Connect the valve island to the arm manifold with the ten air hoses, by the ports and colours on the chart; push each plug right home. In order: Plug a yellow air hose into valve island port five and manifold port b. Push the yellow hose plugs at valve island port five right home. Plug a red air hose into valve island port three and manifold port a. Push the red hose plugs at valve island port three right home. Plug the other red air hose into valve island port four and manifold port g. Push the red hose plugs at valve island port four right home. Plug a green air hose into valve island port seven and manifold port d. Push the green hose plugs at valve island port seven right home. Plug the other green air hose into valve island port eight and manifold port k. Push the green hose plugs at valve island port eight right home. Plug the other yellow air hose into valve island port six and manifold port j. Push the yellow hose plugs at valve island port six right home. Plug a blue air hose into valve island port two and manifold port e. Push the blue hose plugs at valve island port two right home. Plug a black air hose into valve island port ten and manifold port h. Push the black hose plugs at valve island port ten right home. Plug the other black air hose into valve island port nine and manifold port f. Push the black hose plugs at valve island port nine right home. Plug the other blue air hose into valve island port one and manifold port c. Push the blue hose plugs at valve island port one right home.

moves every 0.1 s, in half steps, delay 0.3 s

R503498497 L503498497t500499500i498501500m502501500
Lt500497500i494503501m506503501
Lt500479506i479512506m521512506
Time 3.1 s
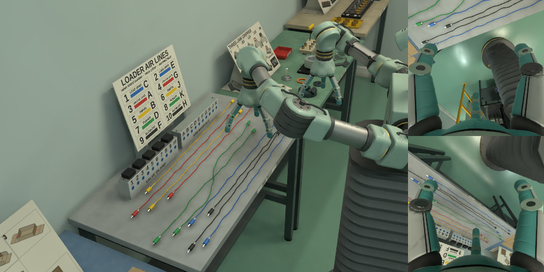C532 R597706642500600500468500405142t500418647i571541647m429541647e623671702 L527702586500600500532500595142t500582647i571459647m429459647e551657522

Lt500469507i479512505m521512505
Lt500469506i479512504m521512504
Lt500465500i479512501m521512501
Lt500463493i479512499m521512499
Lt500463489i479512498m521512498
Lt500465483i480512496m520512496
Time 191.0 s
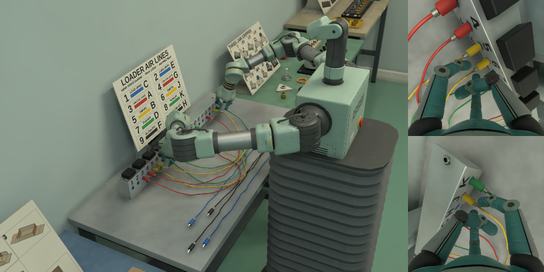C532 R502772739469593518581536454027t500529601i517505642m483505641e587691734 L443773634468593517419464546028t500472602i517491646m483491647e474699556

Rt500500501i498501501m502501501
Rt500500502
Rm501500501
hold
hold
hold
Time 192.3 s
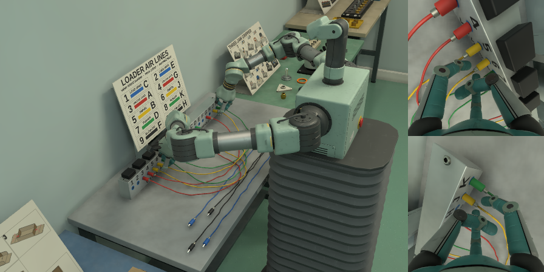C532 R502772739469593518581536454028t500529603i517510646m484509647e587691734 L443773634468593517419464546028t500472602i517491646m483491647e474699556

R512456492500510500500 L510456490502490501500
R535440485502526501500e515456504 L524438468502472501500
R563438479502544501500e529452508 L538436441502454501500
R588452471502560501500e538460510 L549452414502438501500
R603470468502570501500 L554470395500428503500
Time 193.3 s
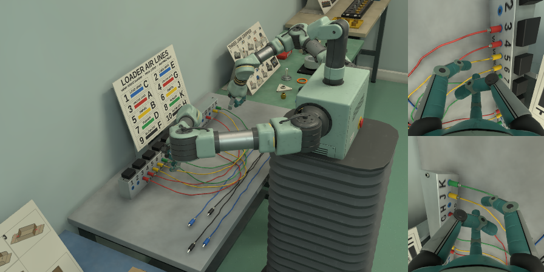C532 R522763733479593532551538423028t500529603i517510646m484509647e596683736 L453762614462592501408462503028t500472602i516491646m483491647e474692545

R613498465503578500500 L559498383497420503500
R613500465503578500500 L559502383497420503500
R612504467503578500500e517506504 L558504384497422503500
R612508467504578498500 L558510384496422502500e513506446
R609514470504576498500 L555516388497424500500e517514444
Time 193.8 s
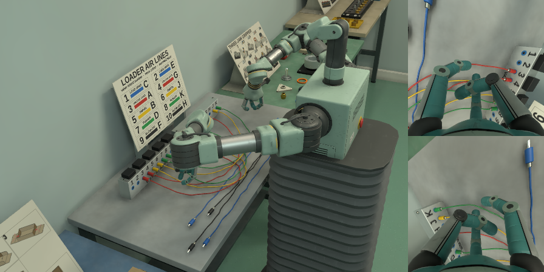C532 R541763728494592539512540409028t500529603i517510646m484509647e601683737 L462763594464592484417460462028t500472602i516491646m483491647e475692537

R599526477504568498500 L545526397497430500500
R583538487503558500500 L535536412497440500500
R558546501501544498500 L517544434499456502500
R538546510501530498500 L507546454499470502500
R521536512 L499536473
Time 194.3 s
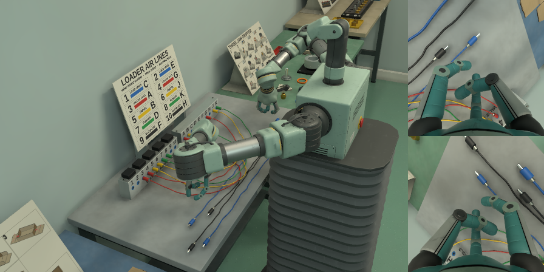C532 R563767722515591539466542416028t500529603i517510646m484509647e606686738 L473766571476591466448459426028t500472602i516491646m483491647e479695524

R511524509500510500500 L498524483500490500500
R505512504500504500500 L499512492500496500500
hold
hold
hold
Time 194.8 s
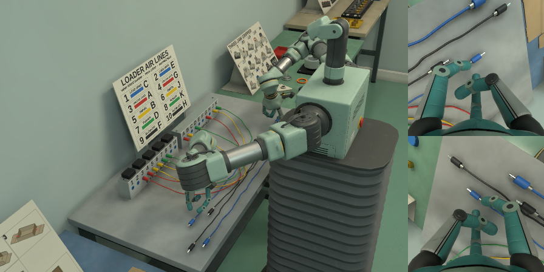C532 R568773724521591537455542422028t500529603i517510646m484509647e608691739 L473773565481591462459458419028t500472602i516491646m483491647e481699520

hold
hold
R510506510 L494506485500506500500
R514514521500502500500 L490516471500512500500
R517528524 L488528467500514500500
R513534519 L491536472
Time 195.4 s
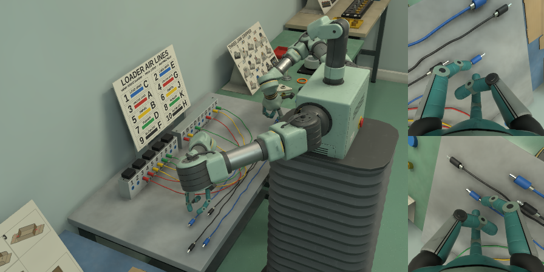C532 R568774724521591537454542422028t500529603i517510646m484509647e608691739 L473774565481591462459458419028t500472602i516491646m483491647e481700520

R510534510 L495536483
R505528507 L498530490
hold
L501508498
R501500498
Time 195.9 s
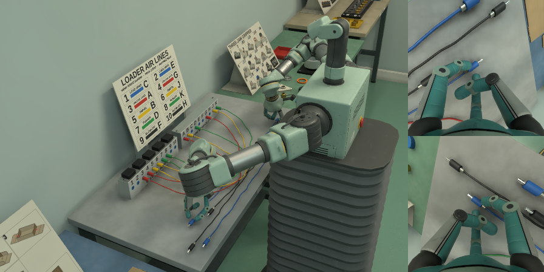C532 R570779727522591536454542422028t500529603i517510646m484509647e611695739 L471779560479591464454458422028t500472602i516491646m483491647e483702516

hold
Lm500499500
hold
R501498498 Li494503500m507503500
Li487507493m501500500
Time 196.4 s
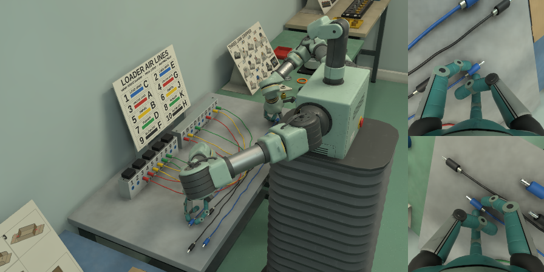C532 R570781728522591536454542422028t500529603i517510646m484509647e611695739 L471781560478591464453458422028t500472602i516491646m483491647e483703516

Li487507493m513507493
Li487507492m513508493
Li487506491m514507493
Li486503491
Li485501492m512502495
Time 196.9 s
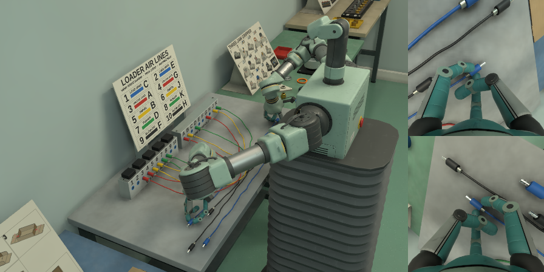C532 R570781728522591536454542422028t500529603i517510646m484509647e611695739 L471781560479591464453458422020t500472602i509496643m485492647e483703516

Lt500500498i486500493
Lt500501497
hold
hold
hold
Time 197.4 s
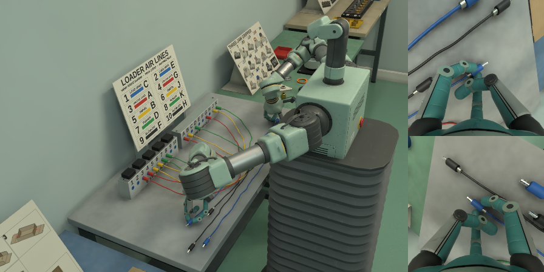C532 R570781728522591536454542422028t500529603i517510646m484509647e611695739 L471781560479591464453458422018t500472601i510499642m486496646e483703516

hold
hold
hold
Ri494496501m506497501
Ri487493493m513493493
Ri487493493m513493493
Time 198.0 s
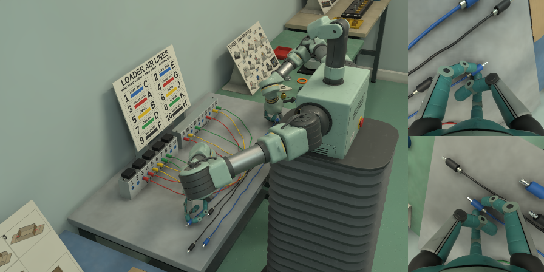C532 R570781728522591536454542422028t500529603i517510646m484509647e611695739 L471781560479591464453458422018t500473599i509499642m486496646e483703516

Ri487493492m513493492
Ri486496492m514496492
Ri484498492m516498492
Ri485499492
Rt500500499
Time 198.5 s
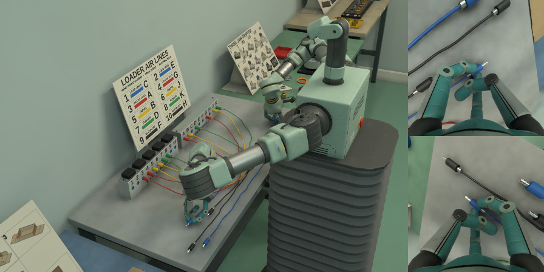C532 R570781728522591536454542422019t500529603i512504644m488503644e611695739 L471781560479591464453458422018t500473599i509499642m486496646e483703516

hold
hold
hold
hold
hold
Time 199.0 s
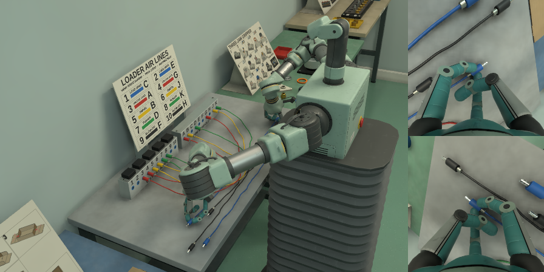C532 R570781728522591536454542422019t500528602i512504644m488503644e611695739 L471781560479591464453458422018t500473599i509499642m486496646e483703516

R502498501
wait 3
R504478495 L507476498
R508452491 L513450497
R517408483 L526406493
R531380471 L545378485498498499500
R562388455495502493500 L581386463495496491500
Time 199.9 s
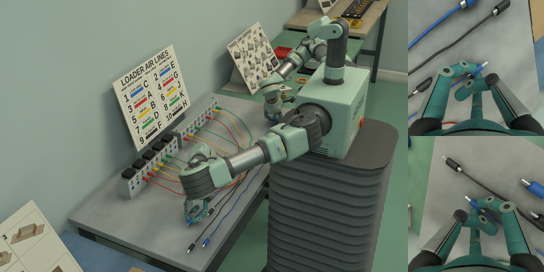C532 R570780728522591536454542422019t500529602i512504644m489503644e611694739 L471780560479591464453458422018t500473599i509499642m486496646e483702515

R586412441490502487500 L608412446491494482500
R565422442484490482500 L592422453492506475500
R516418449483472483500e488450496 L549418481493524477500
R449424464489450494500 L489426520502548488500
R398442477499432504500 L444444550507566503500
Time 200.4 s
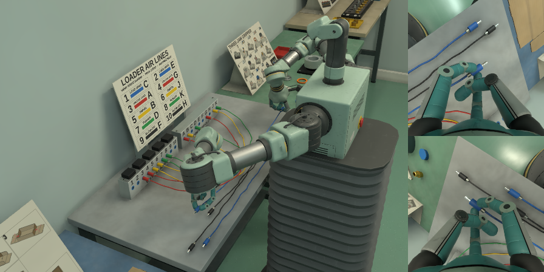C532 R579762721524591534454541421019t500529602i512504644m489503644e620686739 L483762555483591462453458422018t500473599i509498642m486496646e485692509

R368466485506420515500 L416466566511576514500
R354480490509414520500 L403480576512578520500
R349488493506416518500 L397488579510576516500e492486517
R347494495504420511500 L395494582505574509500
R344500495501422506500e424492482 L392498582505572504500
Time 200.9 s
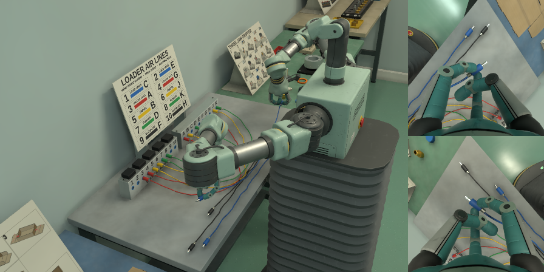C532 R566751715513592537486539409019t500529602i512504644m489503644e608677738 L479751561474592470428461442018t500473599i509498642m486496646e485685509

R343506494500424503500e421498480 L392504582502570501500
R341512490499424502500e424502480 L393512581503570500500
R343518484499424502500 L397520579502568501500
R346530478499426502500 L403530578503568500500
R349542473499426502500 L410542579500566500500
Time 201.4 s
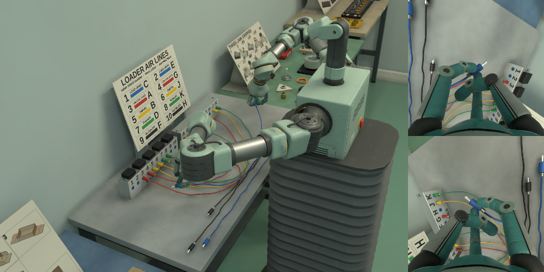C532 R536751715487591539531541414019t500529602i512504644m489503644e594676735 L458751577461591490411459479018t500473599i509498642m486496646e483685514

R354558467499428502500 L417556577501566498500
R358568465499432502500 L422570574500562500500
R375576471499442502500 L432578566503554500500
R394578481499454502500 L439578556502542501500e483546556
R421568495499470502500 L449568544502528501500e486536553
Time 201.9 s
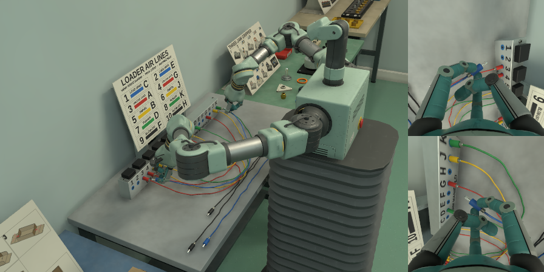C532 R507758710471592528567540438019t500529602i512504644m489503644e578682729 L440758592461592507410461519018t500473599i509498642m486496646e479690522

R445552507 L458550533e487528551
R466532514 L470530522e492520535
R480516512 L481514513
L491504508
hold
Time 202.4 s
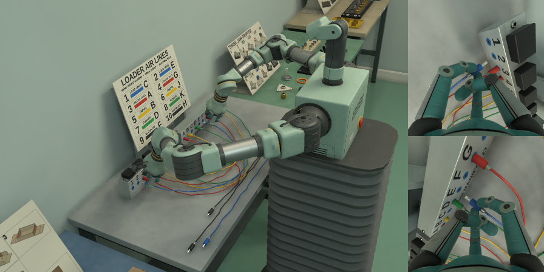C532 R489771707466592519581539455019t500529602i512504644m489503644e569690725 L430771602464592516417461539018t500473599i509498642m486496646e477696529

R500498500
hold
hold
R499496502 L502496501t500499503
R497496503t500500499 L501496506
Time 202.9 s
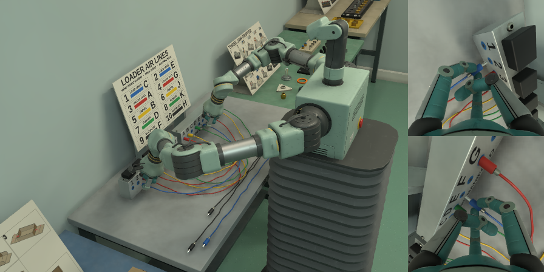C532 R486773709465592519581540456019t500529602i512504644m489503644e567693724 L427773603464592516417460539018t500473599i509498642m486496646e476698532

L499496507t500499500
R499496502 L498496506
R497496500 L496496505
R495496503 L493496505500502500500
R492496504 L491496505501504498500
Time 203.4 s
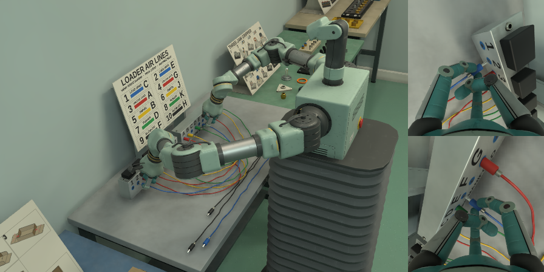C532 R485773709465592519581540456019t500528601i512504644m489503644e567693724 L426773604464592516417460539019t500472601i509498642m486496646e476698533

R491496505500498500500 L489496504501508498500
R493498505 L492496504
hold
hold
hold
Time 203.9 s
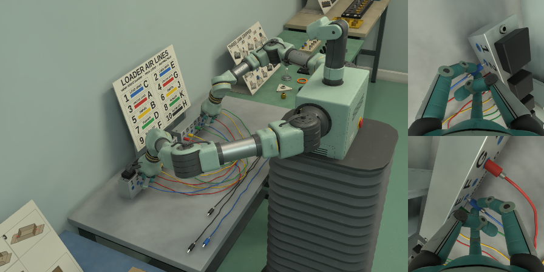C532 R484773710465592519581539456019t500528601i512504644m489504644e566693723 L425773605465592518418461541019t500472600i509498642m486496646e476698534

hold
hold
R496496505 L493496502500502500500
R491494508500500500500 L489494504500504500500
R487494510 L485494506
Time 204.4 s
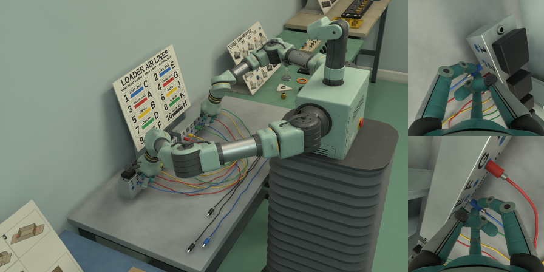C532 R484773710465592519581539457019t500528601i512505644m489504644e566693723 L424773605465592518418461542019t500472600i509497642m486496646e476698534

R487494510 L487494507
hold
hold
R499498502 L499498502
R503500500 L503498500
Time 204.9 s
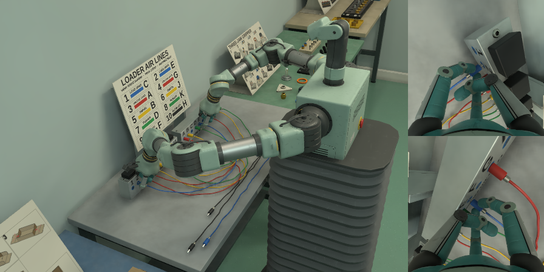C532 R482772711466592518581539457020t500528601i512506644m489506645e565693722 L423772606466592518419461543020t500472600i509495643m486493647e476698535

R504500498 L504500498
hold
hold
L503498500
hold
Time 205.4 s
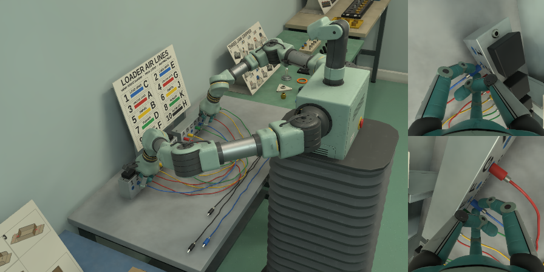C532 R482772711465592518581539457020t500528601i512506644m489506645e565693722 L423772606466592519419461543020t500472600i509496643m486494647e476698535

hold
Lt500500502i508495499m494497500
Lm491495500
Li508495499m491494499
Lt500500501i510494499m490494500
Lt500500499i504498500m492496501
Lm496498504
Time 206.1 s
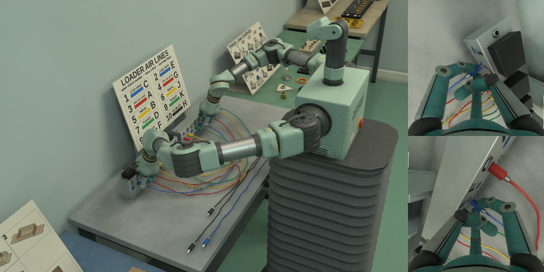C532 R482772711465592518581539457020t500528601i512506644m489505645e565693722 L423772606466592519419461543026t500472602i514493641m482492646e476698535

Li499501501m503503502
Lm508506502
Lm508506501
Lt500500501m509507500
Lm502501499
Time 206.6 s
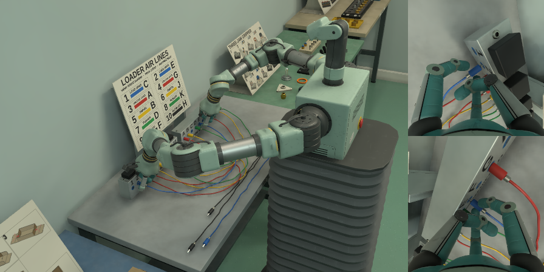C532 R482772711465592519581539457020t500528601i512506644m489505645e565693722 L423772605466592519419461543032t500472601i519490642m480490647e476698535

Lt500500501m498498497
Lm493493499
Lm493493499
Ri503503499m497502499 Li499500502m496496500
Ri508505499m492505499 Lm499498500
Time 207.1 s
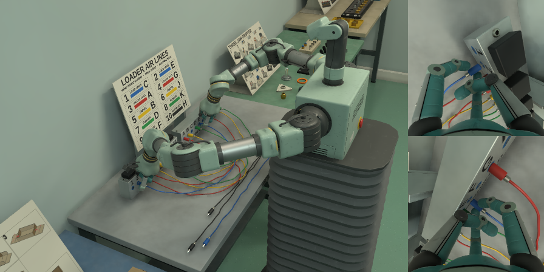C532 R482772711465592518581539457020t500528601i512506644m489505645e565693722 L423773606466592519419461543027t500472602i519490642m485495646e476698535

Rm492505499 Lm500500502
Ri509505498m491505498 Lm502501503
Rt500500501i503501501m493504501 Lm504504502
Ri499499502m494504504 Lm504504501
Rt500500501m500500503 Lm503504499
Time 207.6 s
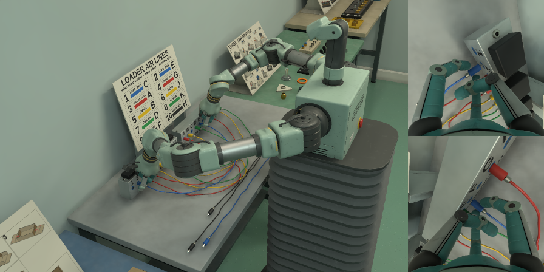C532 R482772711465592519581539457029t500528601i518510643m483509643e565693722 L423772606466592519419461543030t500472602i518490644m482490646e476698535

Rm506497502 Li499500501m500500499
Ri498499500m508496501 Li499500502m498498499
Rm509495501 Lm498497499
Ri499500500m502499500
Ri499500501m498502500 Lm499498500
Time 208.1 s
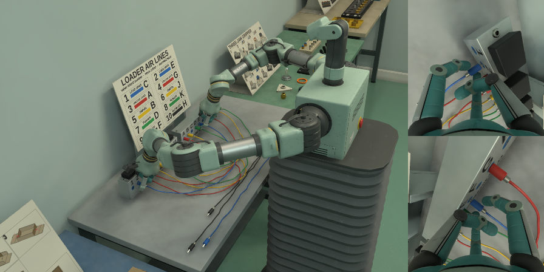C532 R482772711465592518581539457031t500529602i519510644m481510645e565693722 L423772606466592519419461543027t500472602i518490644m485494648e476698535

Rm493504499 Lm498497500
Rm494504500
Ri499500501m498502501 Lm499499500
Rm498501502
R508498496498502499500m499501503 L507498498498502499500m500501500
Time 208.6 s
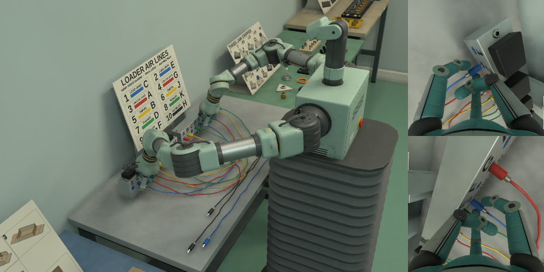C532 R482773711465592519581539457028t500528602i518510645m485508645e565693722 L423772606466592519419461543028t500472602i517491646m484491647e476698535

R512498494m499501503 L512498494m500502501
R518498491498504496500 L519498492498504496500m500503501
R520496491498504496500m500500501 L523496490498504496500m500501501
R519496492m501499499 L520496491i500500501m500499500
L515496494
R508498496 L510496498498500499500m500499499
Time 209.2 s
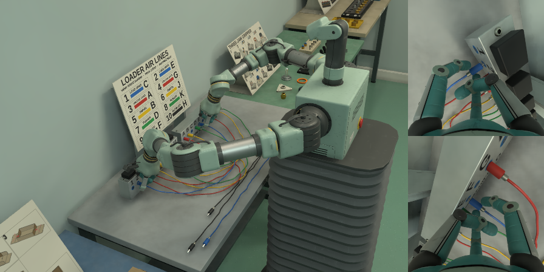C532 R484773710467592518581538456029t500529602i517510646m482511648e566693723 L424773605467593518419462545028t500472602i517491646m483492647e476698534

R504498498498500499500m500500499 Li499500500
hold
Ri500500501 L503498500
hold
hold
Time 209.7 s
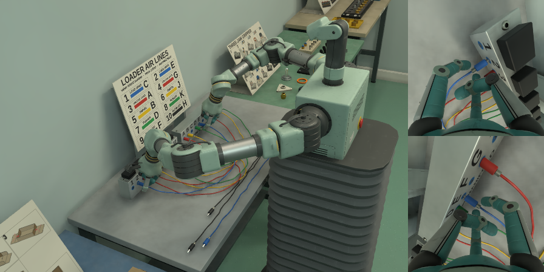C532 R486772709468593518581537454028t500529602i517510646m484509647e566692723 L426772604468593518419464546029t500472602i517490646m483491647e476697533

Li492505500m509504500
Li482510490m518510490
Li482510489m518510489
Li483510488m517510488
Li482507488m518507488
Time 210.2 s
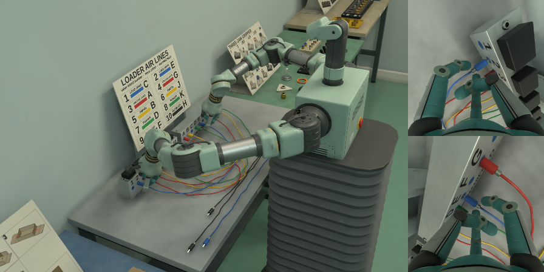C532 R486772709468593517581536454028t500529602i517510647m483510647e566692723 L426773604468593518419464546024t500472602i514492647m486492647e476697533

Li481505487m519504487
R503498500 Li481503488m519503488
hold
Lt500500499
Lt500500498
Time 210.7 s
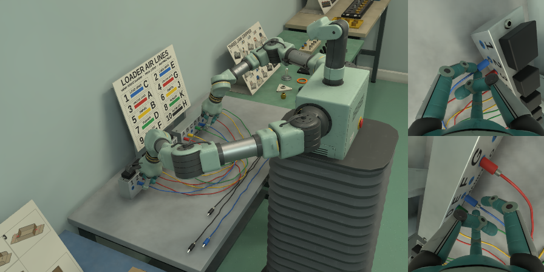C532 R486772709468593517581536454028t500528602i517510647m483510647e566692723 L427773604469593518419464546013t500472602i508499642m492499642e476697533

hold
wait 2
Ri492495499m508495500
Ri482490490m518490490
Ri482490489
Ri483490488m517490488
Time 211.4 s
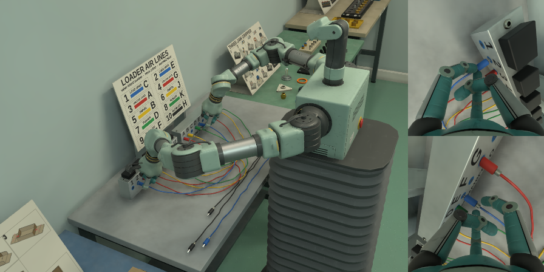C532 R486772709468593517581536454028t500528602i517510647m483510647e566692723 L427773604469593518419464546014t500472600i508499642m492499642e476697533

Ri482493488m518493488
Ri481495487m519495487
Ri482497489m517497489
Rt500499499
hold
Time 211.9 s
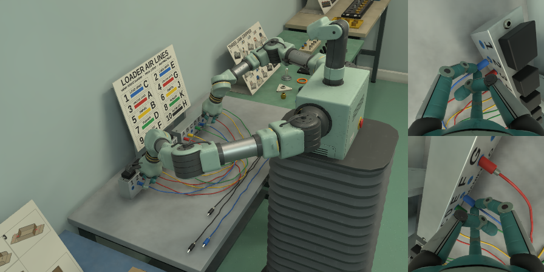C532 R486773709469593517581536454013t500528602i508501642m492501642e566692723 L427773604469593518419464546014t500472600i508499642m492499642e476697533

Rt500500499m518497488
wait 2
R493496505 L493494505
R488494508 L488492508
R481492511 L483490512
R476490514 L477490515
R473490517502500501500 L473490517
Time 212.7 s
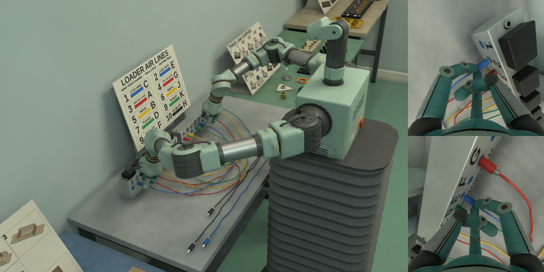C532 R486772709469593517581536454014t500528601i508502642m492502643e566692723 L427773604469593518418464546014t500472600i508498642m492498642e476697533

R471490517 L471490517
R471492517 L471490517
R475492515 L475492515
L477492512
Rt500500501 L481494511
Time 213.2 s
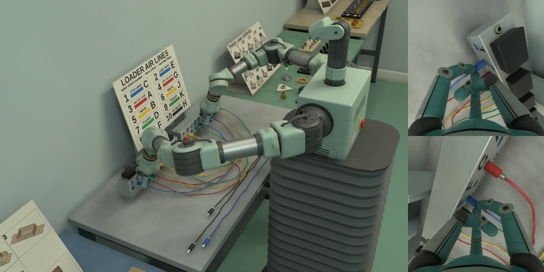C532 R483771710470594517582535454018t500528601i508508644m492508644e564693721 L424772605470594517418465546018t500472600i508492643m492492643e476697537

R495500503t500500502 L495498503
R509504495 L509502495
R518506491e511492509 L518506491
R520506491e511496509 L519506489
R516502493 L516502493
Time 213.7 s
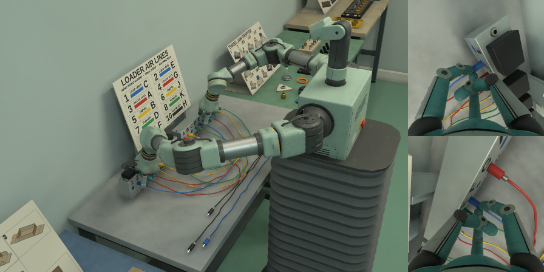C532 R483771711470594517582535454020t500529602i508511644m492510644e563693721 L424771606470594517418465546020t500472600i508489644m492489644e475698538

hold
R508498496
hold
L504496498
hold
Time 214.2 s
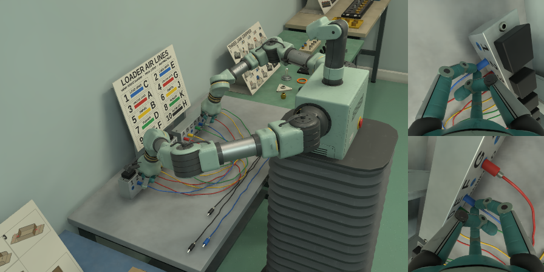C532 R485773710469593518581536454014t500529603i508502642m492501642e565692723 L426773605469593518419464546014t500472600i508498642m492498642e476698534

hold
Lt500500502i509495499m491495499
Li508495499m492495499
Lt500501500i508495499m492495499
Lt500500499i511493503m489493503
Li505495505m496495505
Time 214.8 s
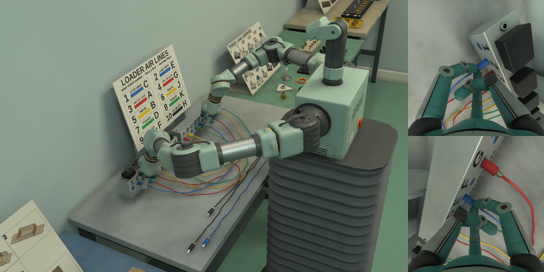C532 R485773709468593518581536454013t500528603i508500642m492500642e566692723 L426773604469593518419464546019t500472602i511497640m488497640e476698533

Li500497504m500497504
Li497499503m503499503
Lt500500501i497500502m503500502
hold
hold
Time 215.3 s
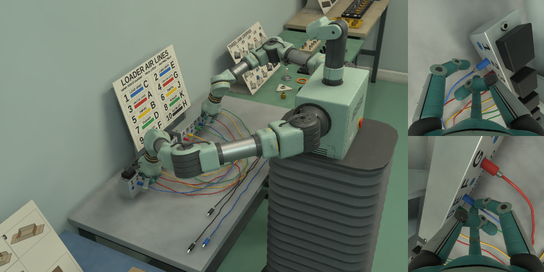C532 R485773709468593518581536454013t500529603i508500642m492500642e566692723 L426773604469593518419464546030t500472601i518490645m482491645e476698533

Lt500500501
hold
hold
hold
Rt500500498i502503500m498503500
Ri508505499m492505499
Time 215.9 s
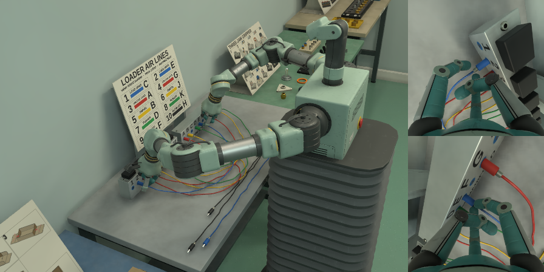C532 R485773709468593518581536454013t500528603i508500642m492500642e566692723 L426773604469593518419464546028t500472602i517490647m484490647e476698533

hold
Ri509505499m491504499
Rt500500501i508506503m493505503
Ri503504505m497504505
Ri499502504m501503504
Rt500500501i498501503m502502503
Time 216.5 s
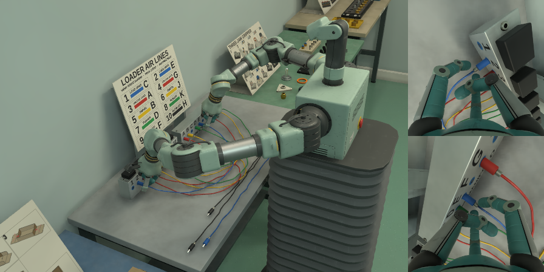C532 R485772709468593518581536454025t500528601i516505641m484505641e566692723 L426773604468593518419464546028t500472602i517490647m484490647e476698533

hold
Rm501501501
hold
hold
R507478498500504500500 L507476498500498500500
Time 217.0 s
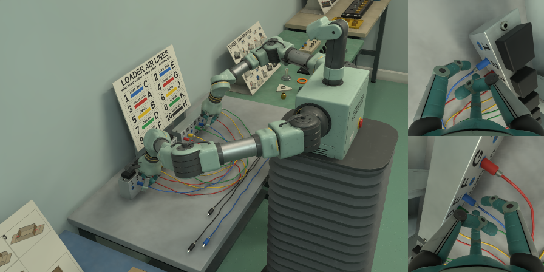C532 R485772709468593518581536454029t500529603i517509646m483510646e566692723 L426773604469593518419464546028t500472602i517490647m484490647e476698533

R515458497500510500500 L515456494500492500500
R546440504502526501500 L536438488502476501500
R582438513502542501500 L560436479502460501500
R618454523502554501500 L584452473500446503500
R641472532502562501500 L598470468500438503500
R652488538502566501500 L605486469500434503500
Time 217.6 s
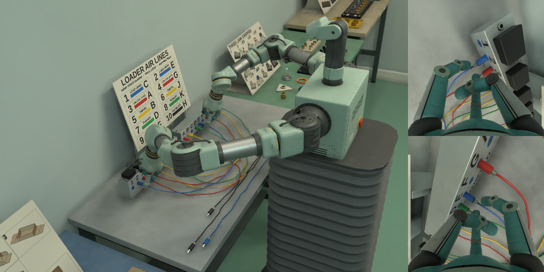C532 R490766710470593521576537447029t500529603i517509646m483510646e569687725 L429766603467593515415463538028t500472603i517490647m484490647e477694530

R655496541502568501500 L606494468500432503500
R655500541502570501500 L606496468500432503500
R655498541502570501500e587494532 L606498468499432502500e491492521
R655498541503570500500 L606498468499434502500
R656498539503570500500 L608498469497434503500
